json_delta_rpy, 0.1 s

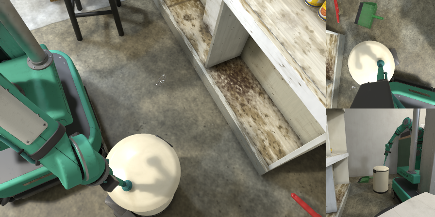R 465 287 395, 9 19 -98, 35 -93 -14, 40. Camera 613 336 1173, -39 18 -90, 41 91 0

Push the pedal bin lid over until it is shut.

{"arm": {"position": {"x": 0.2, "y": -0.4, "z": -4.5}}}
